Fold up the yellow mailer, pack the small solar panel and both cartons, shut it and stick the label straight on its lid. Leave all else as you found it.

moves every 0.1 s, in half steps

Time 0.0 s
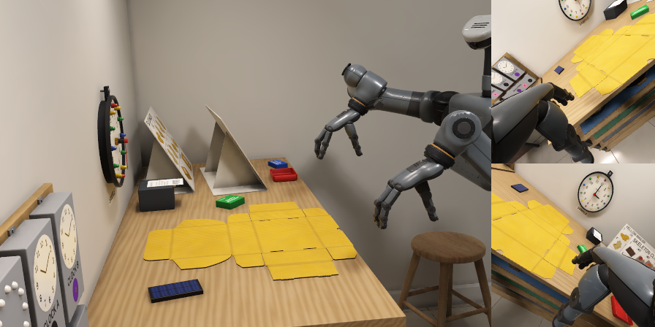C514 R566594650500600499400500498096t517487622i529606624m506607625r482607621e608563737 L581605529500600500600500501096t517513622i529394623m506393625r482393621e670619522

hold
R500496500 L500496500
R500486500e500486500 L500486500e500486500
R500472500e500472500 L500472500e502472501
R500460500e500460500 L500460500e500460500
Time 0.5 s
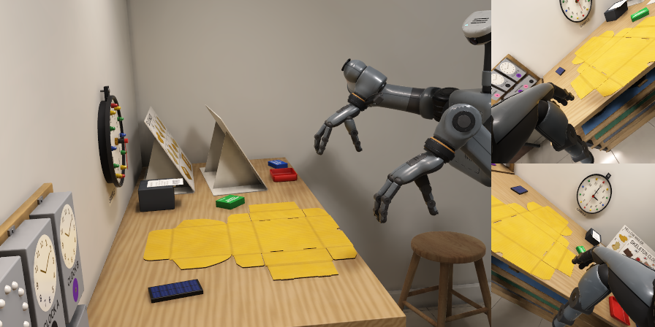C514 R566590650500600499400500498096t517487622i529606624m506607625r482607621e608560737 L581601529500600500600500501096t517513622i529394623m506393625r482393621e670616522

R502452501e500456500 L502452501e496456498
R500448500e500454500 L500448500e494454498
R500452500e500456500 L500452500e496454498
R500458500e500458500 L500458500e500458500
R500460500e500460500 L500460500e502460501
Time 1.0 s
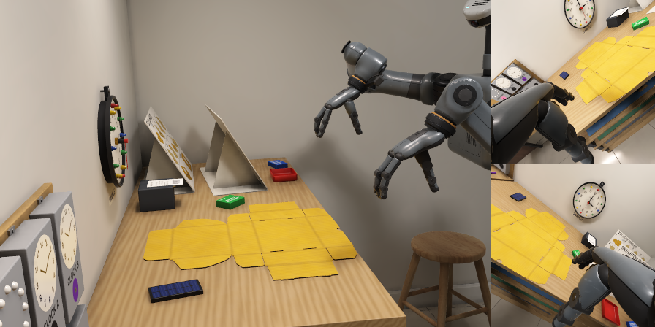C514 R566577650500600499400500498096t517487622i529606624m506607625r482607621e608548737 L581588529500600500600500502096t517513622i529394623m506393625r482393621e669603522

R500460500e500460500 L500460500e502460501
R500458500e500458500 L500458500e500458500
R502458501e500458500 L500456500e500458500
R502460501e500458500 L502458501e502458501
R500458500e500456500 L502458501e502458501
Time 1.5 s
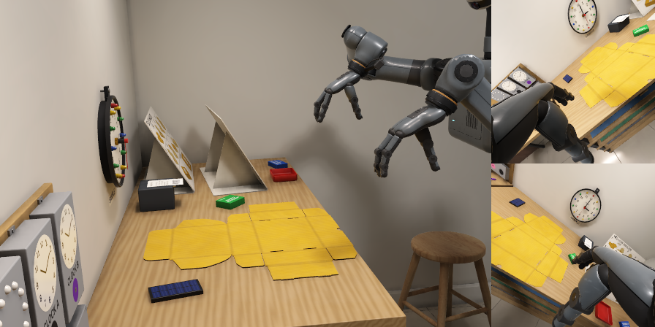C514 R566565650500600500400500498096t517487622i529606624m506607625r482607621e608536737 L581576529500600500600500501096t517513622i529394623m506393625r482393621e669591522

R500458500e500456500 L500460500e502458501
R500466500e500460500 L500466500e506462502
R500480500e499472502 L500480500e507472503
L500492500
hold
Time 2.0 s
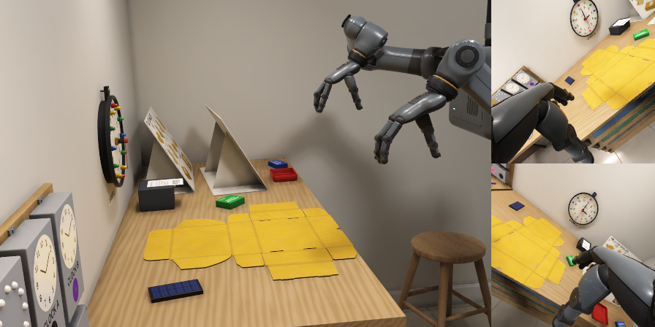C514 R566559650500600499400500498096t517487622i529606623m506607625r482607621e608528737 L581570529500600500600500502096t517513622i529394623m506393625r482393621e670583522

hold
hold
hold
B501500501
B510500504
B525500510
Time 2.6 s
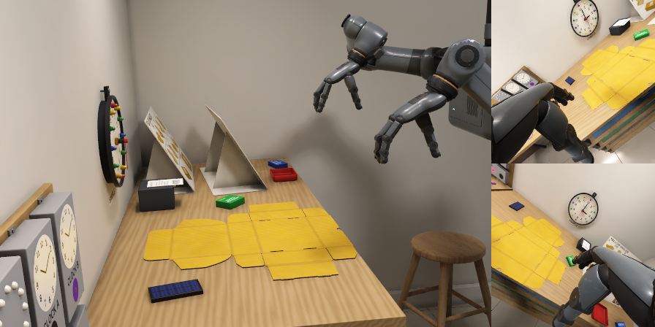C514 R565558650500600499400500497096t517487622i529606624m506607625r482607621e606528737 L581569529500600500600500502096t517513622i529394623m506393625r482393621e669583522

B540501517
B549501522
R488504497 B553501523
B551501521
B543501518
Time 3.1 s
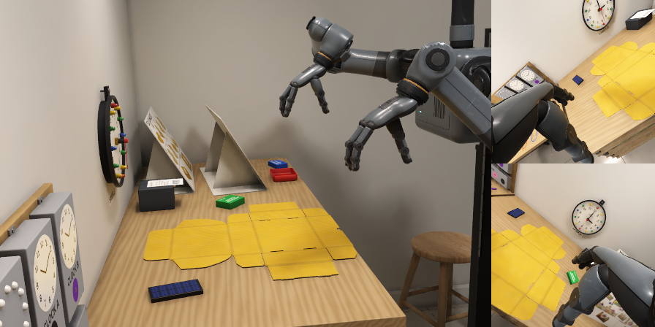C514 R537559639500600500401500490096t517487622i529606623m506607625r482607621e573528729 L562570519500600500600500509096t517513622i529394623m506393625r482393621e652583519

B529501512
B513500505
hold
hold
hold
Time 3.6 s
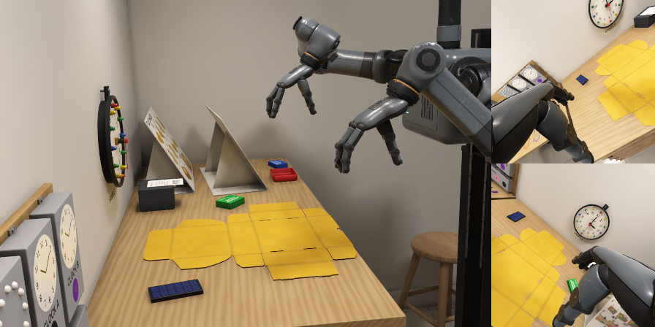C514 R531558635500600499401500487096t517487622i529606623m506607625r482607621e563528726 L558570516500600500599500512096t517513622i529394623m506393625r482393621e647583518

hold
hold
hold
hold
hold
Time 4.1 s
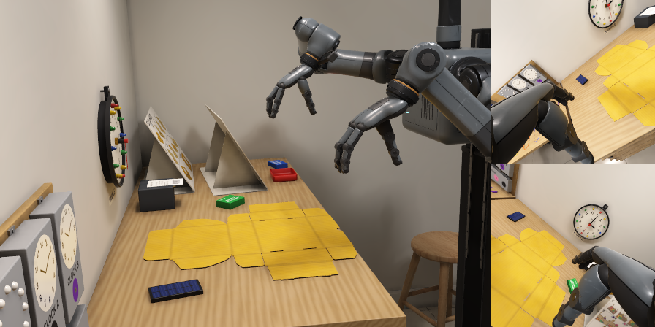C514 R530559635500600499401500488096t517487622i529606623m506607625r482607621e563528726 L558570516500600500599500512096t517513622i529394623m506393625r482393621e647583518

R503502499498500499500
R506506494496500495500
R516512488491500491500
R526518480484500483500e503504504
R539522473478500477500e505504507
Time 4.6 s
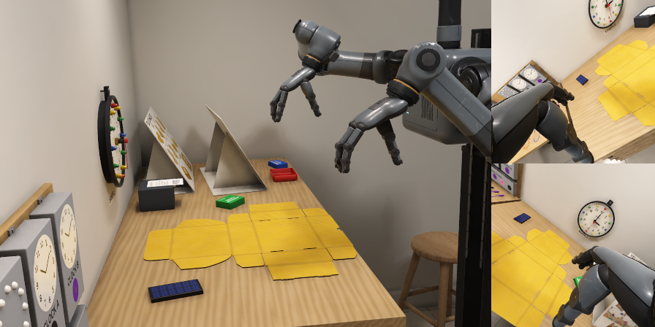C514 R534561632508599492401507487096t517487622i529606623m506607625r482607621e564529727 L558570516500600500599500512096t517513622i529394623m506393625r482393621e647583518

R549522467473502470500e505510507
R557520460468504463500e504520509
R566516456463508455500e507522513
R574508454458514446500e509524516
R575496452455520435500e511524517 Le503498499
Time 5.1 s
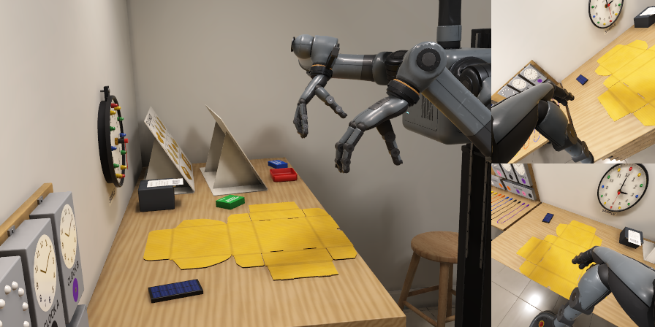C514 R552565620541582460409539486096t517487622i529606623m506607625r482607621e565534729 L558570516500600500599500512096t517513622i529394623m506393625r482393621e647583518

R572480450453526427500e511524517
R565464451452532420500e514528516
R549448454454540412500e516528517
R526438459457546402500e517528518
R497434467459552394500e522530523
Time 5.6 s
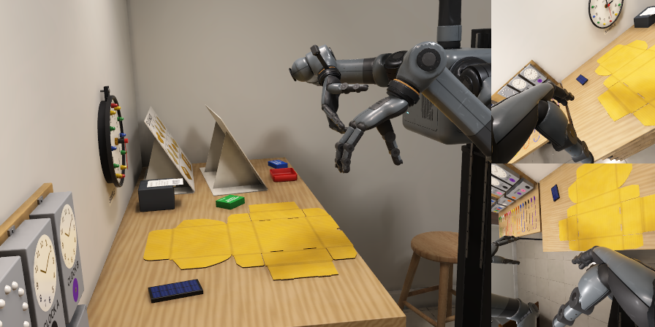C514 R567552605558511419456588481096t517487622i529606623m506607625r482607621e569541734 L558570516500600500599500512096t517513622i529394623m506393625r482393621e647583518

R467432478463556390500e521532520
R441430491467556387500e523526521
R423436504470554387500e525522522
R407452517471552387500e524518519
R396478529474552387500e525520520
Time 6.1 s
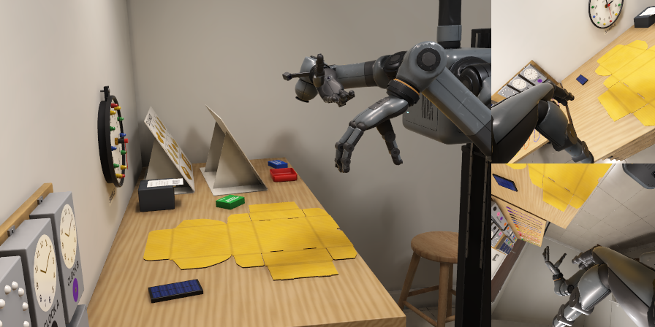C514 R547533604487455412538580453096t517487622i529606623m506607625r482607621e575547739 L558570516500600500599500512096t517513622i529394623m506393625r482393621e647583518

R393506539478552384500e527518521
R397536545480552383500e526518519
R406564550484550385500
R422588554488546387500
R443606556490544391500
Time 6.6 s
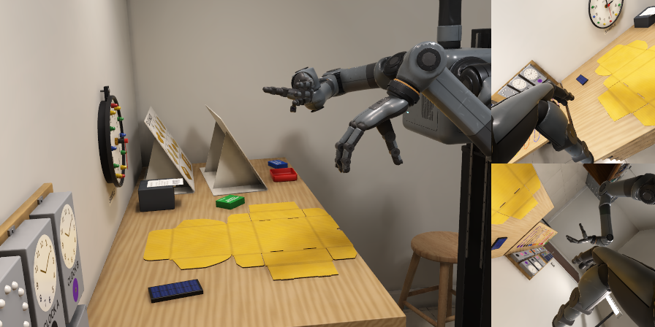C514 R518547618419499442558508419096t517487622i529606623m506607625r482607621e581551744 L558570516500600500599500512096t517513622i529394623m506393625r482393621e647583518

R466616556494544395500e526510519
R489620555497540399500e526510516
R510618549501536405500e520506513
R527610544501534412500e518506509
R537600540504532420500e516504508
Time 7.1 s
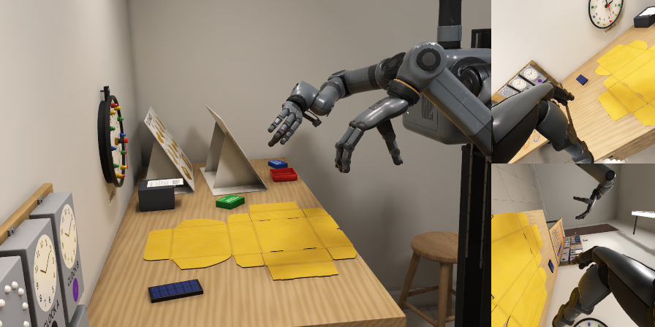C514 R518582633437571470510470405096t517487622i529606623m506607625r482607621e588553748 L558570516500600500599500512096t517513622i529394623m506393625r482393621e647583518

R547588536506528429500e515500510
R551576532506524438500e512500507
R551562527504520446500e512498507
R548548521505516453500e509500505
R539536516506512463500e504500502
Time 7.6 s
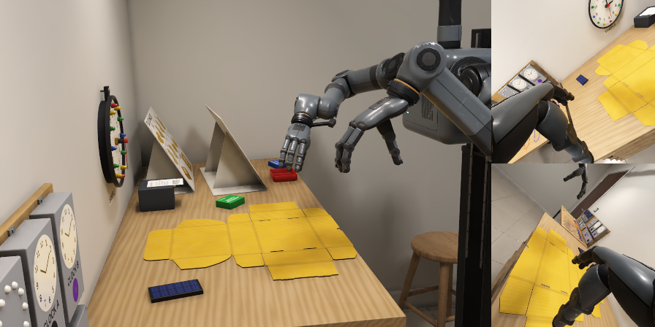C514 R533603642481597483473479406096t517487622i529606623m506607625r482607621e591553750 L558570516500600500599500512096t517513622i529394623m506393625r482393621e647583518

R530524511505508473500e504500502
R520516509502506483500
R512508504
R504502502501500498500
hold
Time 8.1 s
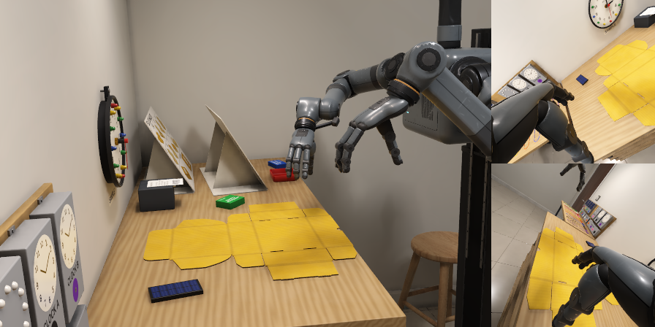C514 R538607644495599486466485407096t517487622i529606623m506607625r482607621e592553750 L558570516500600500599500512096t517513622i529394623m506393625r482393621e647583518

hold
hold
hold
Lm500512501r501507501
Lm500543489r503532498
Li500501500m500558465r505560475
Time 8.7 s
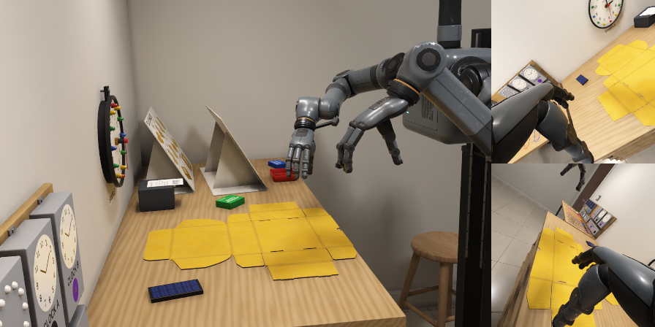C514 R538607644495599486466485407096t517487622i529606623m506607625r482607621e592553750 L558570516500600500599500512093t517513622i529394623m506412624r483406622e647583518

Lm500542456r504555450
Lm500518467r502529455
hold
Lm500502493r500501493
Lr500500495
